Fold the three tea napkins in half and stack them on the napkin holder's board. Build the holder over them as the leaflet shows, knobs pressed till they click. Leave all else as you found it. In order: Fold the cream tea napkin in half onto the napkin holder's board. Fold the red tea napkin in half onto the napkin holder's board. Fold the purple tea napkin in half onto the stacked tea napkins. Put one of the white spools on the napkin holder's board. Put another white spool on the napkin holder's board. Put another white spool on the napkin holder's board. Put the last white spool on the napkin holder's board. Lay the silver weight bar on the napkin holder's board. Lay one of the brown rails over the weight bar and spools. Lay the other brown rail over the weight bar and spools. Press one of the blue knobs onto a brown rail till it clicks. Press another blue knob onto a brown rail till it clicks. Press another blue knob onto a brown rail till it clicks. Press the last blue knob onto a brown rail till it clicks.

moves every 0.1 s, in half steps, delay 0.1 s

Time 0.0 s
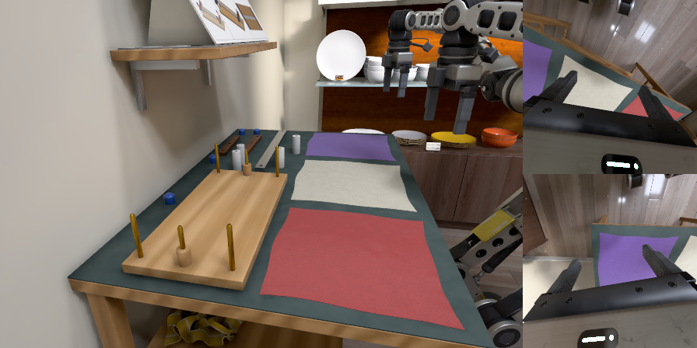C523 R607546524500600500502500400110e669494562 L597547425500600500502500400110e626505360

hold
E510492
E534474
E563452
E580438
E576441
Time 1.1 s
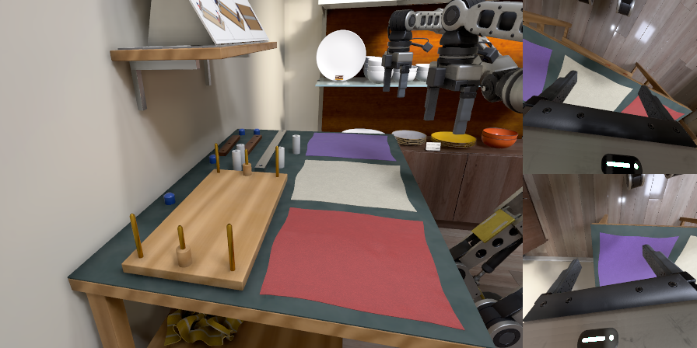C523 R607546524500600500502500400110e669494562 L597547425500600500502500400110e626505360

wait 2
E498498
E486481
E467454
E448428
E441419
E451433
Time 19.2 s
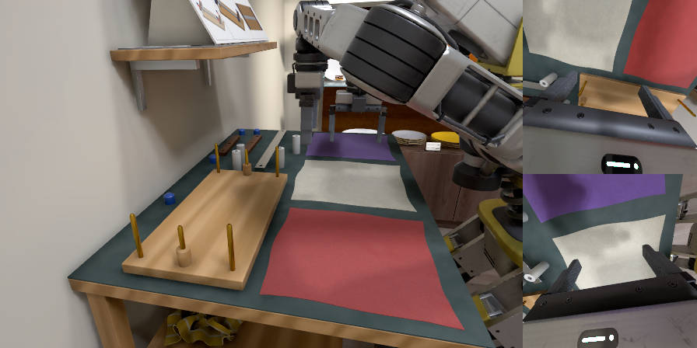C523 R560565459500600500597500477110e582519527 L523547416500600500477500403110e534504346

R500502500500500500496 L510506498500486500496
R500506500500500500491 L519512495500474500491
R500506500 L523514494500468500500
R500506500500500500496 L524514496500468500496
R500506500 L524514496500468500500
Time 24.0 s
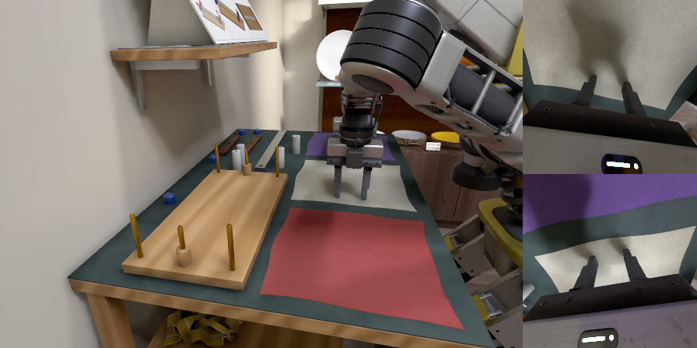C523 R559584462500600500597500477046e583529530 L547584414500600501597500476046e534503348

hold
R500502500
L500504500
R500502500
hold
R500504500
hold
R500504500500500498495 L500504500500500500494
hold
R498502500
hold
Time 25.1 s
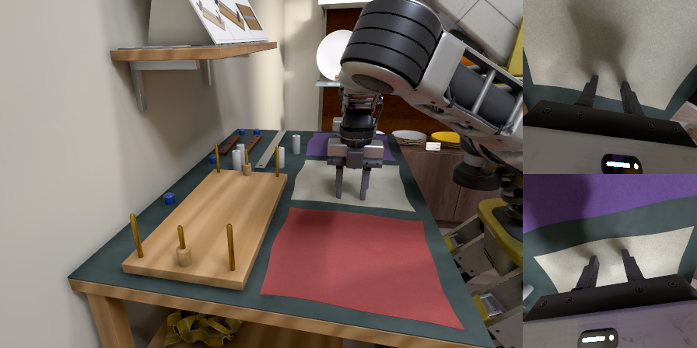C523 R559584462500600500597500477041e582529530 L547584414500600500597500476041e534503348

R500504500500500500494 L500504500500500500495
hold
R500504500500500500495 L500504500500500500494
hold
R500504500500500500494 L498504500500500500494
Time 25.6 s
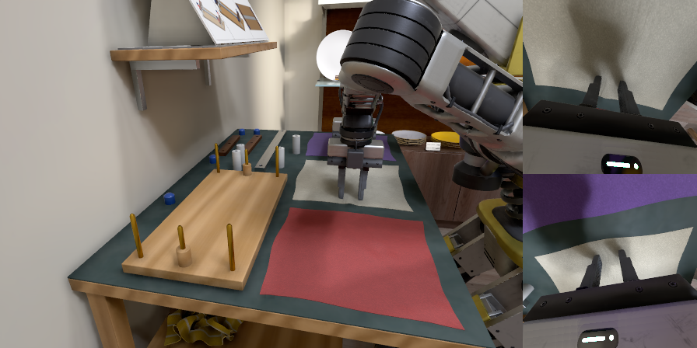C523 R559584462500600500597500477031e582529530 L547584414500600500597500476031e534503348

hold
R500504500500500500494 L500504500500500500495
hold
R498502500500500500494 L500504500500500500494
hold
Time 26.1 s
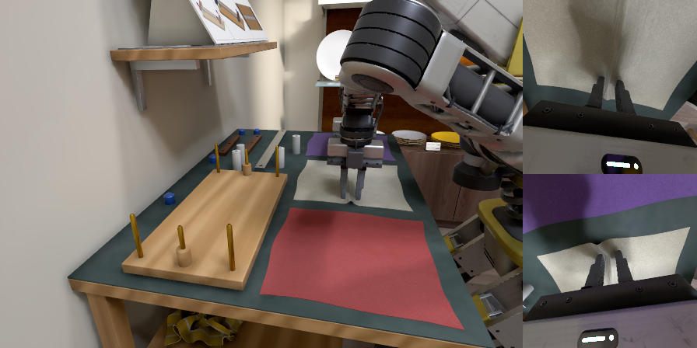C523 R559584462500600500597500477015e582529530 L547584414500600501597500476016e534503348

R500504500500500500495 L500504500500500500494
hold
R500504500500500500497 L500504498500500498497
hold
R500504500500500500495 L500504498500500500495
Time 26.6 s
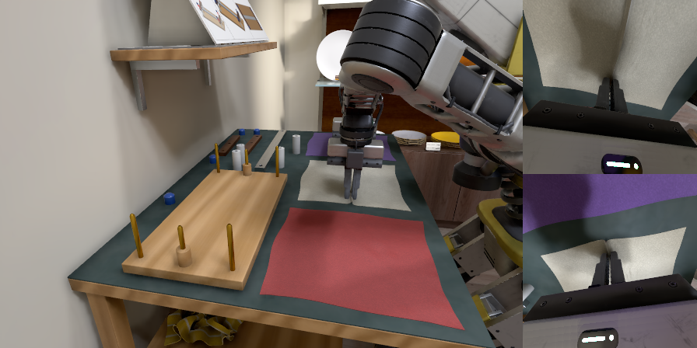C523 R559584462500600500597500477005e582529530 L547584414500600501597500476004e534503348

hold
hold
hold
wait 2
R498488500 L500488498498498499500
R498470500 L500472498
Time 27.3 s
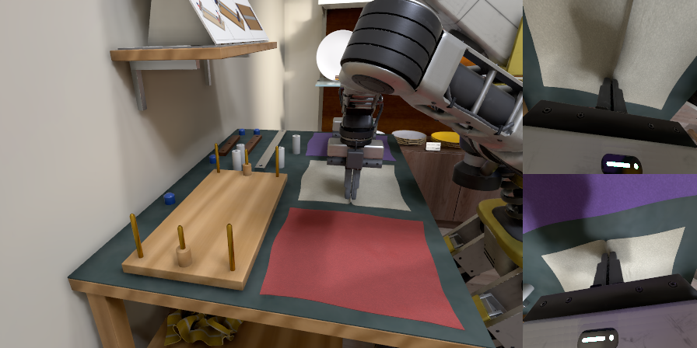C523 R559583462500600500597500477002e582529530 L547583414500600500597500477002e534503347

R500460502 L500462500498500500500
R500460502500498502500 L500460498499500502500
R498462500 L498460500
R498460500501500504500 L500460498499500502500
R498460500501500504500 L500462498499500504500
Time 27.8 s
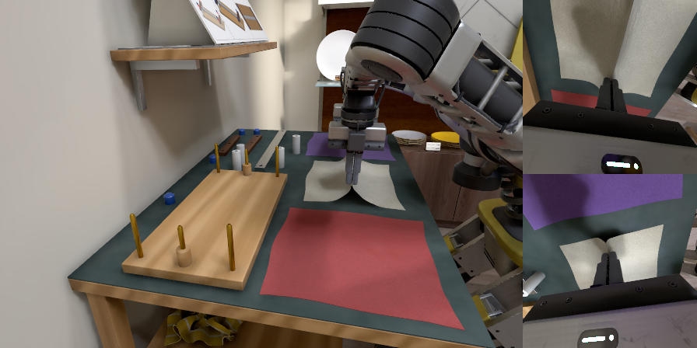C523 R559572462498600500597502477002e583524530 L547572414499600500597501477002e537498345

R498462500501500504500 L498462499501500506500
R498462499501500504500 L498462499
R498462499501500504500 L498462499501500504500
R498462499501500504500 L500462498501500504500e519480492
R497462497501500506500 L497462497501500506500
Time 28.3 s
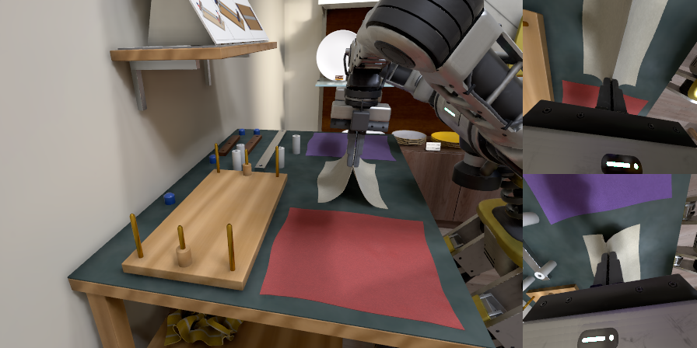C523 R558562462495600501597505477002e584519529 L546562414495600501597505477002e541494343

R495462495502500508500 L494462493500500508500
R490462494504500509500e500470490 L492462492502500510500
R488464493505500511500 L490464492503500512500
R487464489503500512500 L489464490503500512500
R487464489503500512500 L489464488501500512500
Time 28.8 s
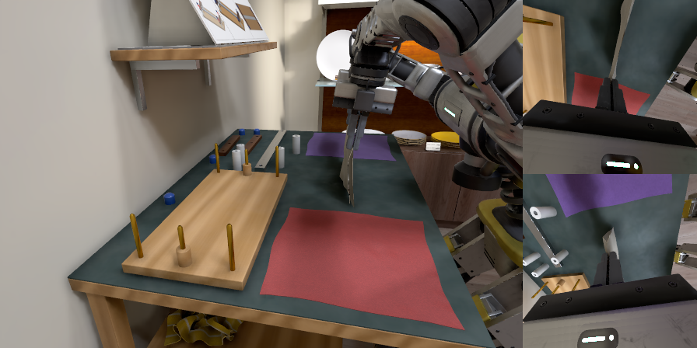C523 R556552460486599503596515478002e583512526 L544552412486599503596515477002e546490338

R488466491503500512500 L489466488501500512500
R492480494502500508500 L492480494502500508500
hold
R500500500 L500500500
hold
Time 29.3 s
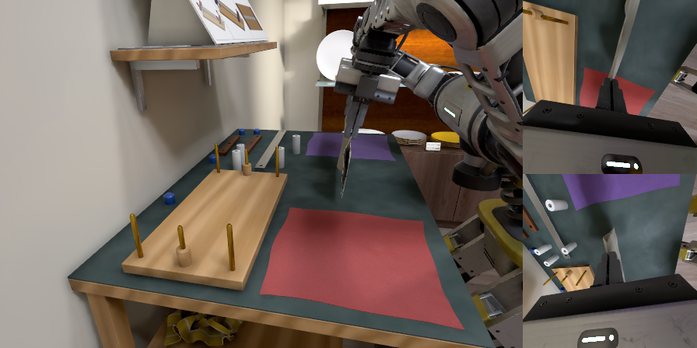C523 R554547458480598505595520478002e583509524 L543547410480598504595520477002e548489336

hold
hold
hold
hold
hold
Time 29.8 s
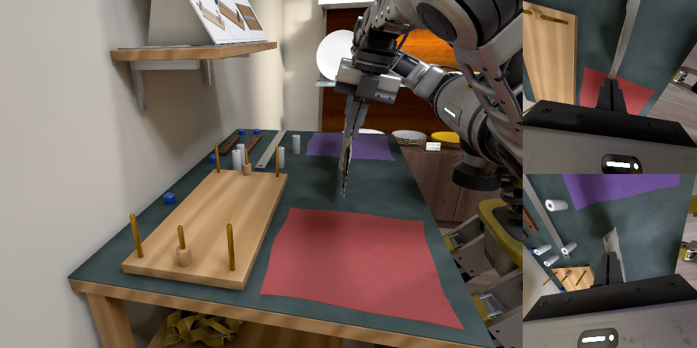C523 R554547458480598504595520478002e583509524 L543547410480598504595520477002e548489336

hold
R487500478501500506500 L487500478501500506500
R475498457502502510500 L475498457502500510500
R471498445503502512500 L473498445502500510500
R473498447503500512500 L473498447503500512500e521522442
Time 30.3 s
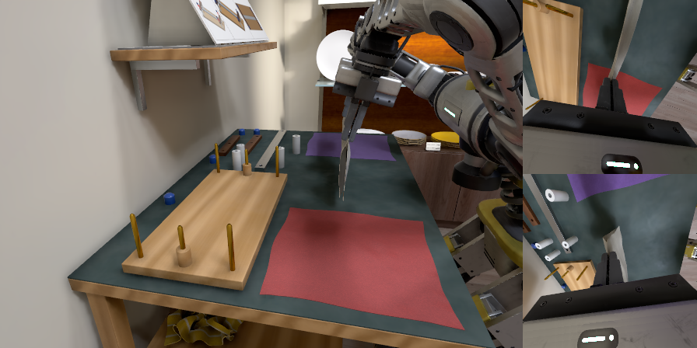C523 R550547451475597506594526477002e577506517 L539547403475597506594525478002e549493328

R474498449501500512500 L471498447501500512500e524524443
R473498449501500512500 L471498447501500512500e524526443
R472498449503500512500 L473500447502498510500
R472498449503500512500 L473498447502498510500
R471498447503500512500e481480447 L471498447503500512500
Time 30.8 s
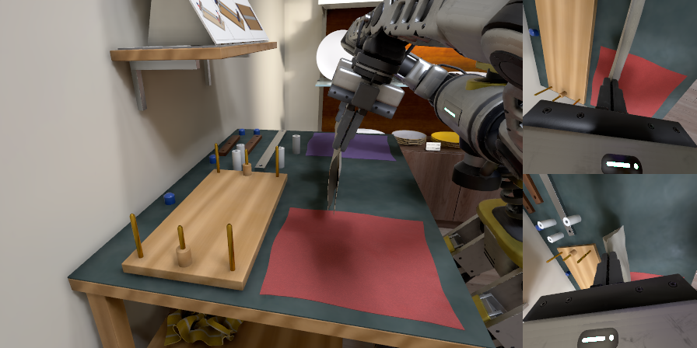C523 R543546437465593508591536478002e569502504 L531547389466594508591535479002e556501313

R472498449503500512500 L472498449501500512500
R472496451503500512500 L472498449501500512500
R472498451502500510500 L472498449503500512500
R471498454502500510500 L470498452502500510500
R467498456503500512500 L467498456502500510500
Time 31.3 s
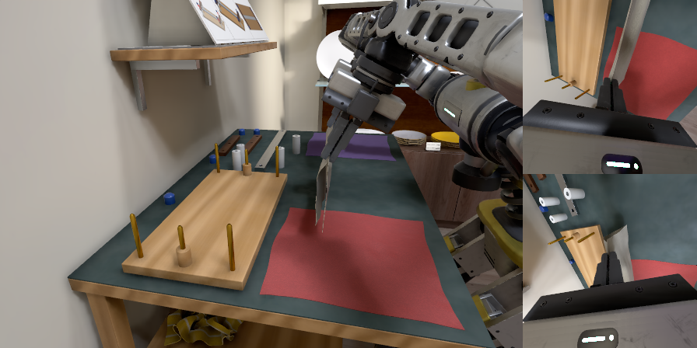C523 R535546423456589511587545479002e565499489 L523546375456589510587545479002e563513301

R463498464501500514500 L463498464501500512500
R460498470503500514500 L460500468501500514500
R456498480504500516500 L456500478504500516500
R451498485504498518500 L451500483505500519500
R446500490505498519500 L448498490505500519500
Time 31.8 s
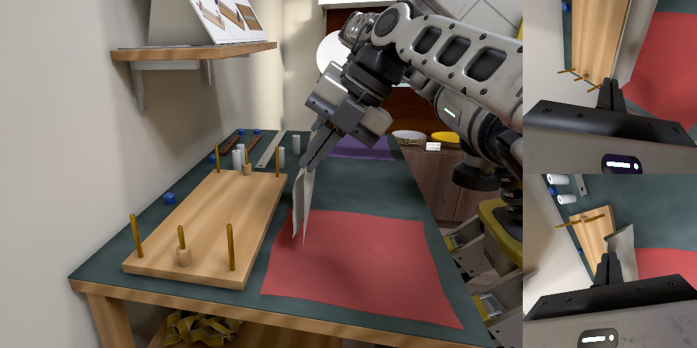C523 R523545416444582513580557481002e562498480 L512546368445582513580557481002e567522296

R445500494505500519500e498498484 L447498494505498519500
R446500498504500518500e499498488 L444500497505498519500
R447498502504500518500 L444500499504500518500
R448500504504500518500 L447500502504500516500e495498503
R448500504504500516500 L450500504504500516500e495496503
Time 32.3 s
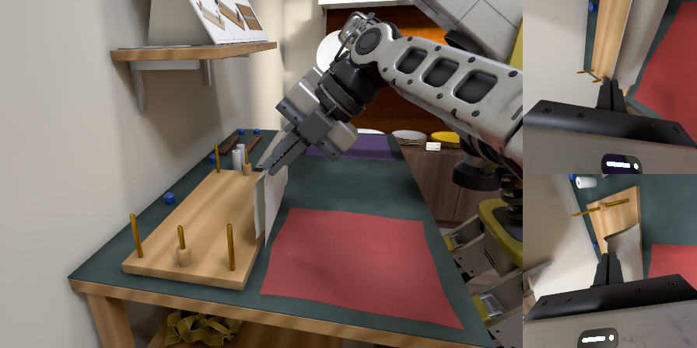C523 R509545415432571516569570483002e561499477 L497546367432572516570569484002e566524296

R450500508503500512500 L452498505503500514500e491494506
R453500509502500510500 L452500507502500510500
R453500511502500510500 L453500509502500510500
R455500511503500512500 L455500509503500512500
R455500511503500512500 L455500509501500512500
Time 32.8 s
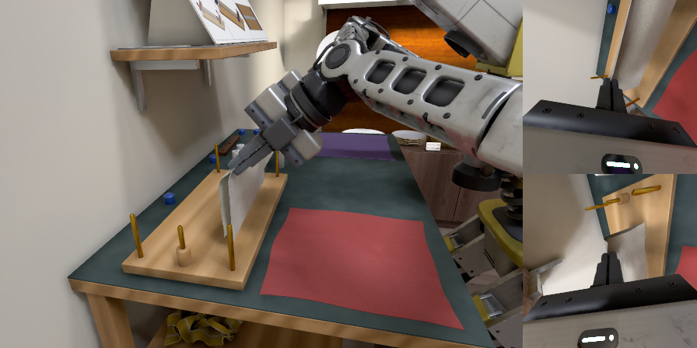C523 R496545418425563518562577485002e560502476 L485546369425564518562577485002e562522298

R455500511502500510500 L455500511500500510500
R456500513502500510500 L457500510502500510500
R457500510500500510500e497504497 L457500508502500510500
R459500510502500508500 L459500508502500510500
R461498509501500506500 L461500509
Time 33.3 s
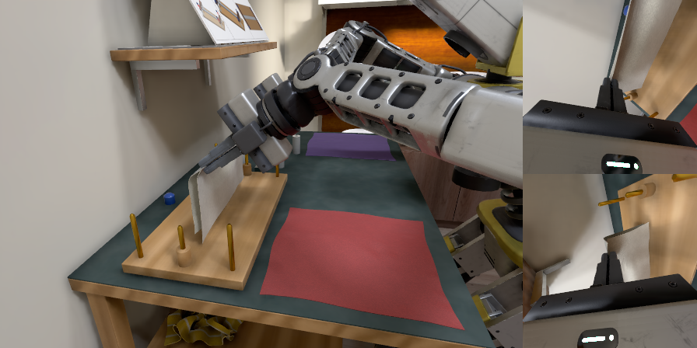C523 R484545420420556519555583487002e559504475 L473546372420557519555582486002e557521302

R463500511501500504500 L463500509501500504500
R463500511 L463498509
R463502509500500502500 L463500509e482486519
R465500508 L465500506500498502500
R465500508500500502500 L465498506501498504500
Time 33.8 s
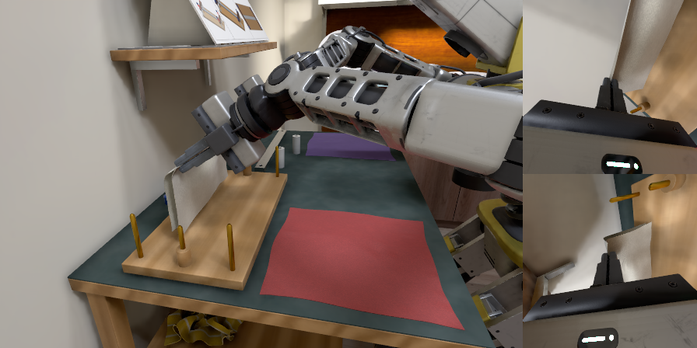C523 R474546423418555519553584487002e557507473 L463546374419555519553584487002e552518307

R465500508 L465500508
R465500508500500502500 L465502508500500502500
R465500510 L465502508
R465500508501500504500 L465500506500500502500
R467500508 L468500505500500502500
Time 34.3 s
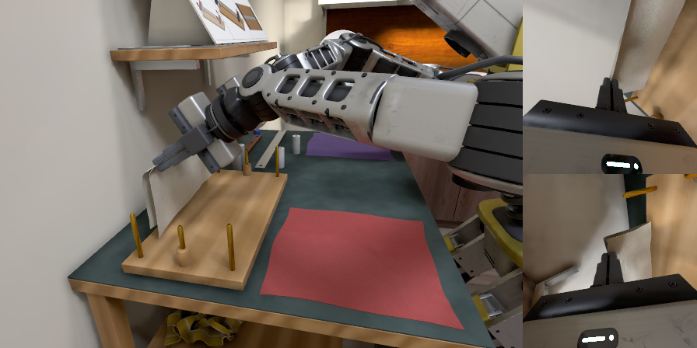C523 R465546425418553519552585488002e555511471 L453546377418554519552584488002e546517312

R481500505 L480498503
hold
L500500500
hold
hold
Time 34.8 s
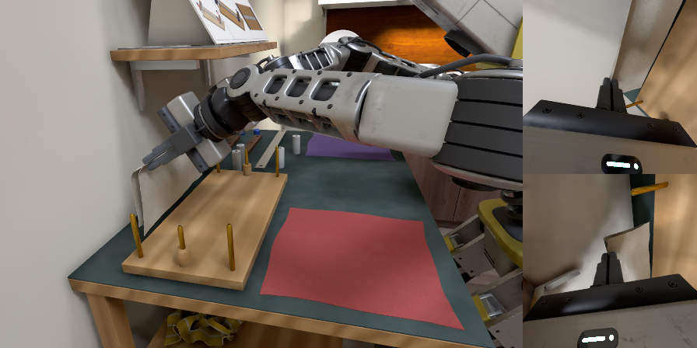C523 R462546426417552519551585488002e555512470 L451546377417553519552585488002e545517314

hold
hold
hold
hold
R510508498 L510506498
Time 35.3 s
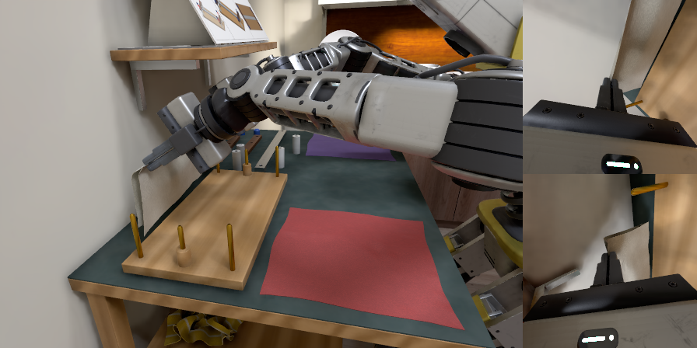C523 R462546426417553519551585488002e555512470 L451546377417553519552585488002e545517314

R521516495500502498500 L521514495500500498500
R525518494499502496500e503492505 L525520494
R525518494499500496500 L525520494500500498500
R525520494 L525520494500500498500
R525522494499500496500 L525520494499500496500
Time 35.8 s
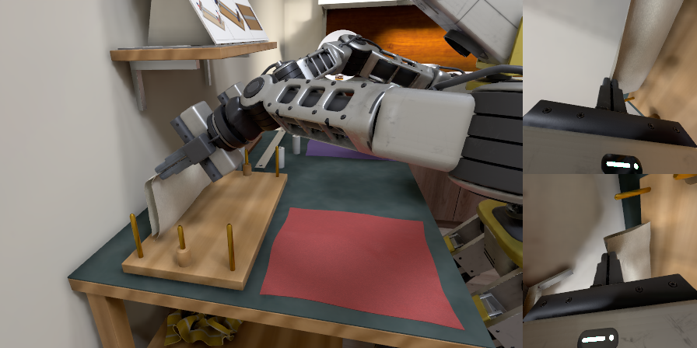C523 R468550424418554519553584487002e555511472 L457551376418554519553584487002e548519310

R525522494 L523520494
R523520494499500496500 L523520494500500498500e513502487
R523522494 L523522494499500496500
R524522496499500496500 L523522494
R523524494 L523522494499500496500
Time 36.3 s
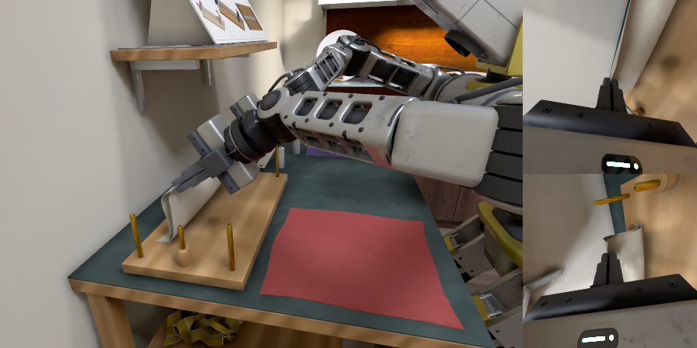C523 R475556423420557519555582486002e555512473 L463556374420557519555582487002e551521306

R521522495499500496500 L523522493499500496500
R521522495501500496500 L521524493499500496500
R521522495499500496500 L521524495499500496500
R521524495499502496500 L521522495499500496500
R521522495e501498498 L521522495499500496500
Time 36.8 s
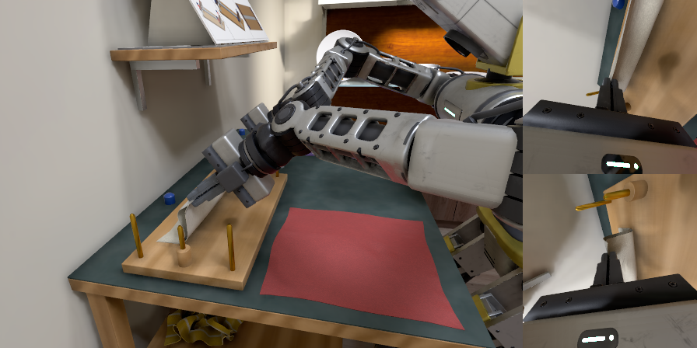C523 R481562421422560519558580486002e554513474 L469562373422560519558580486002e553524304

R521522495499500496500 L519522495499500496500
R519520495 L519520495
R518520498499500496500 L518520496499500496500
R519520495499500496500 L518520496
R518520496499500496500 L518520496499500496500
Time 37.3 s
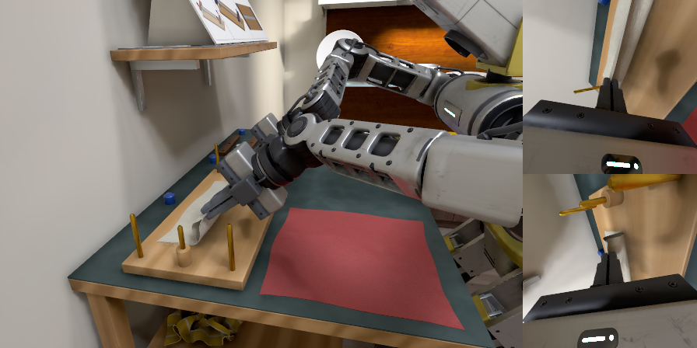C523 R486568420424562518561578485002e554514474 L475568372424562518561578485002e555526301

R518520496499500496500 L519520495499500496500
R518520496 L518520496499500496500
R518518496499500496500 L518520496
R518518496 L515518494500500498500
R516516496 L515516494499500496500
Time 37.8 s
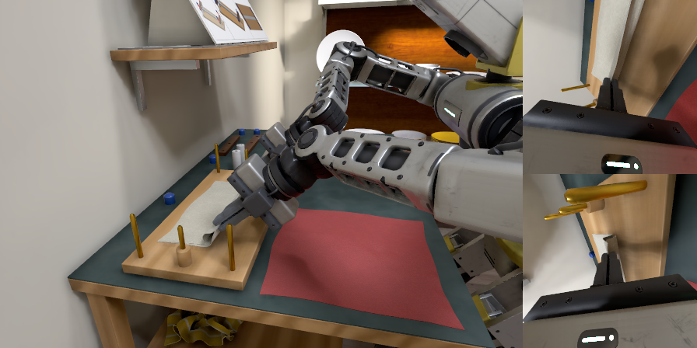C523 R491573419426565517563576484002e554516474 L479573370426564518563577485002e558528300

R516514496500500498500 L516514496
R516514496501500496500 L516514496499500496500
R516514496499500496500 L516514496
R516514496499500496500 L516514496500500498500
hold
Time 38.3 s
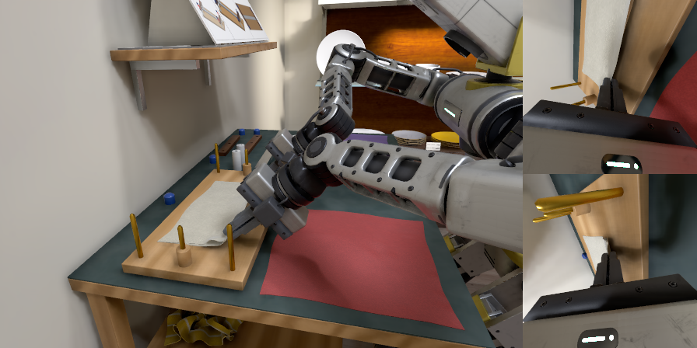C523 R495577418428567517565574484002e553517474 L484577369427566518565575484002e560530298

hold
R500500500
hold
R500500500500500500510 L500502500500500498510
R496498501500500500508 L498500500500500498508
R496500501500500500507 L498502500500500498511
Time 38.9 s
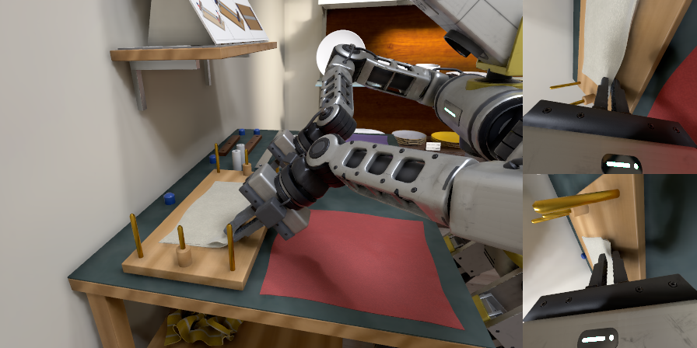C523 R495576418428567517565574484010e553517474 L483576369427566518564575484011e560530298

R494496501 L496500501
R494496501 L494498501
hold
R498498500 L498498500
R506496499 L508500498
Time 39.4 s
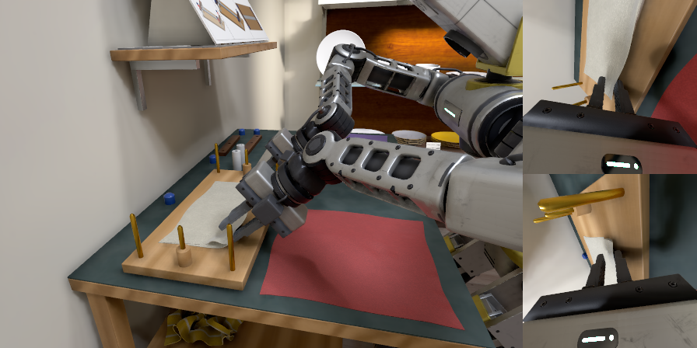C523 R494576418428567517565574484019e553517474 L482576370427566518565575484018e559529299

R512492497 L514496497
R514490497 L516492496
R514488497e503486497 L514488497
R516488496e505484497 L514488497
R518488496500500500504 L516486496500500500503e511496495
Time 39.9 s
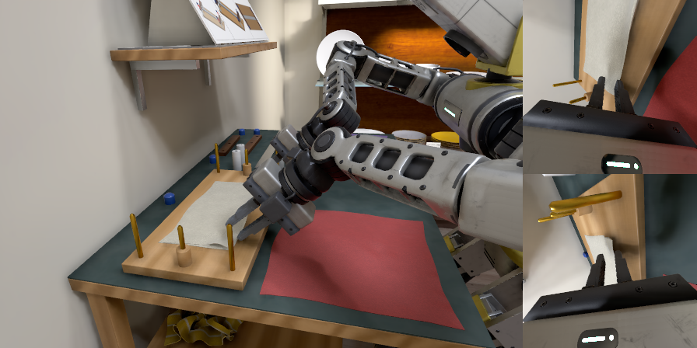C523 R498573417427567517565575484019e554514474 L486574369428567518565574484019e562530297

R521482493 L522480497
R525472494500500500504 L525472494500500500504
R527470494 L529470493
R525472494 L527472494
R516482496 L516482496
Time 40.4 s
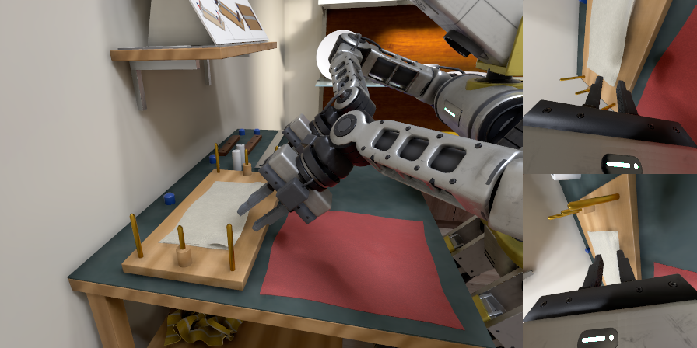C523 R504566415427567517565575484026e556510474 L493567367428567518565575484026e567531294

hold
R500500502
hold
R503500497500500498505 L503500497500500498505
R525500484497500486500 L525498486497498486500
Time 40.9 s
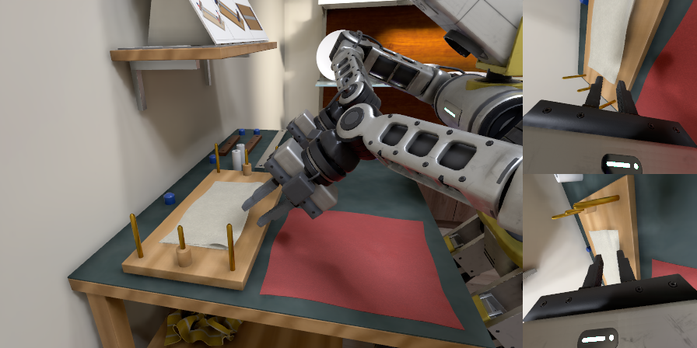C523 R505565415428567517565574484029e556509474 L494566367428567518565574484031e568531294

R549498472496500474506 L547496472494498475504
R559498463495500468500 L558496466493500471500
R557502462493500469503 L557500464493500469503
R552506461493500469500 L552504461492500467500
R550506461493500469503 L548508460492500467503
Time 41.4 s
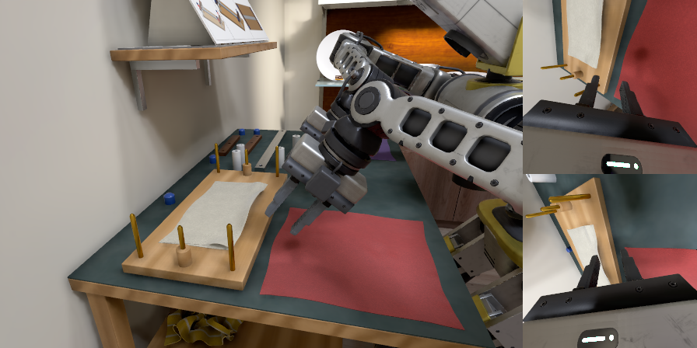C523 R519566406448585513582553480038e555511470 L507565358448584512582554481038e573534291

R548510458493500469500e496510474 L544510459493500469500
R546512458493500469503 L544512459493500469503
R544516461493500469500 L544514461493500469500
R545520463493500469500 L543520463492500467500
R544524467493500469500 L542526468492500467500
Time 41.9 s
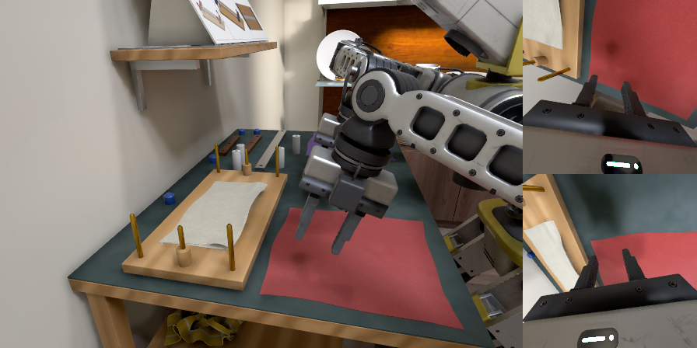C523 R531569395475597506594526478044e554515464 L519569347475597506594526478044e577536290

R545532471493500469500 L543530471491500469500
R544538477493500469500 L544538477491498469500
R541540482493500471503 L541540482493498471503
R526526490495500481500 L524528490495500481500
hold
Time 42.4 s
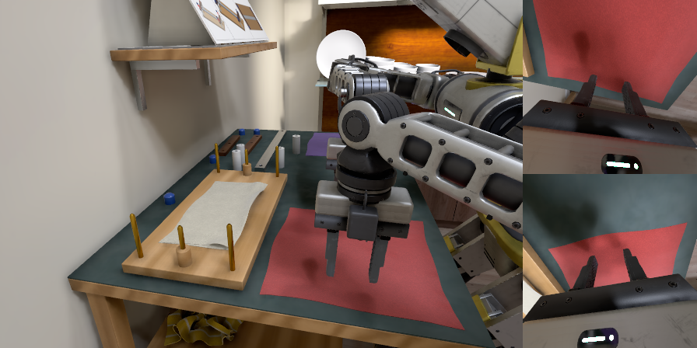C523 R542578390500600500597500477047e552525461 L529578342500600500597500477047e577537290

hold
L500498500
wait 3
R500508500 L500508500
R500516500 L502516500
R500518500 L501518498
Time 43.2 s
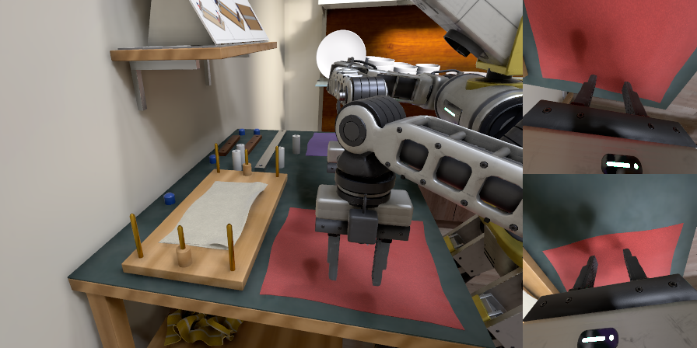C523 R542579390500600500597500477047e551526461 L529579342500600500597500477047e578537290

R500516498 L501516498
R498516499499500502500 L501518498
R498516499 L501516498
R500510500 L500510500
hold
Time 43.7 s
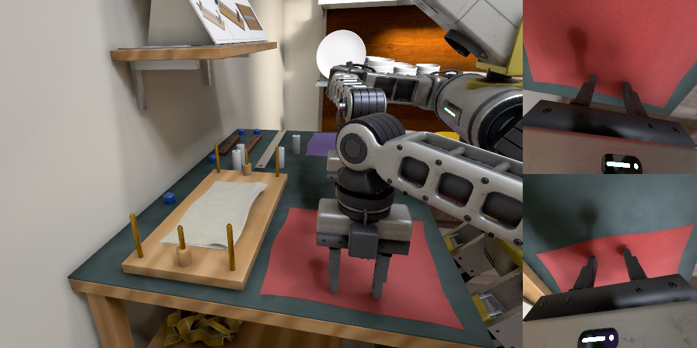C523 R542583389499600500597501477047e551528461 L530583341500600500597500477047e579538289

L500500500
R500500500
hold
R500502500 L500502500
R500506500
R500506500 L500504500
R500506500
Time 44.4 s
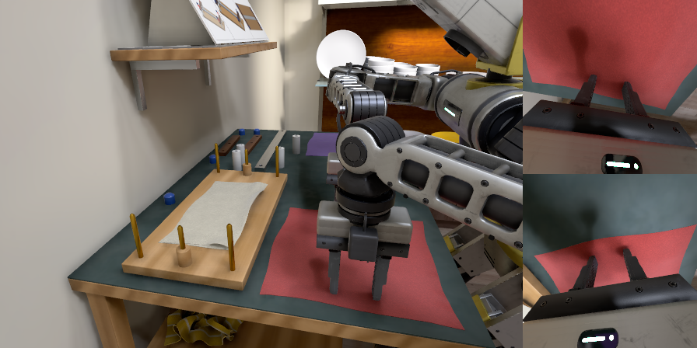C523 R542584389499600500597501477047e551528461 L530584341500600500597500477047e579538289

R500508500 L500504500
R500508500500500500497 L500504500502500500497
R500506500 L500506500502500500496
hold
R500506500502500500496
R500506500502500500504 L500504500500500500497
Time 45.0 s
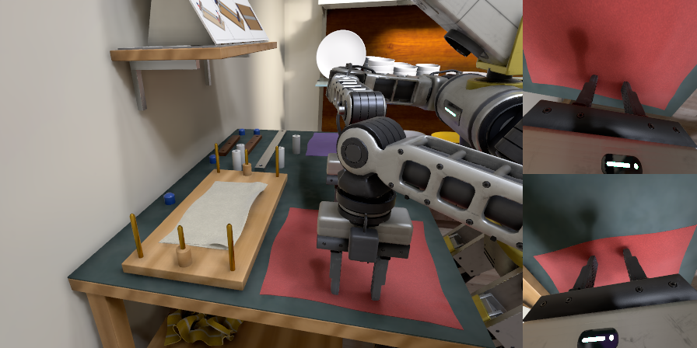C523 R542584389500600500597500477047e551528461 L530584341500600500597500477044e579538289

hold
hold
R498506500500500502490 L500506500
R498506500500500502494 L500506500500500500494
hold
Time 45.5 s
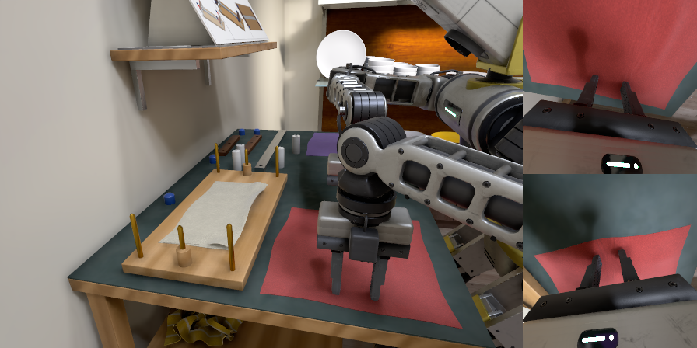C523 R542584389500600500597500477032e551528461 L530584341500600500597500477036e579538289

hold
R500508500500500500500
R500506500500500500495 L498504500500500500494
hold
L498506499
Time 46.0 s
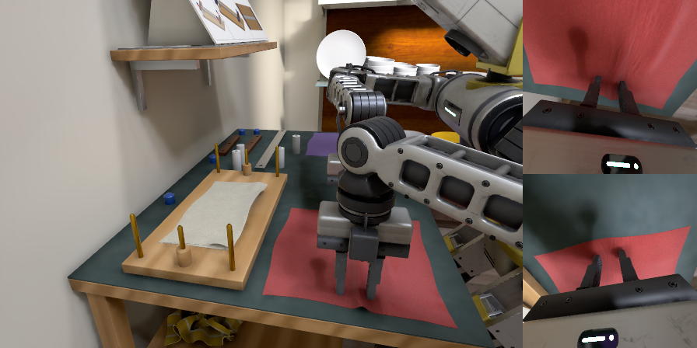C523 R542584389500600500597500477031e551529461 L530584341500600500597500477030e579538289

hold
R496508501500500500494 L500506498500500500495
hold
R496506501500500502494 L500506500500500500494
hold
R498506500500500502494 L498506500502500500494
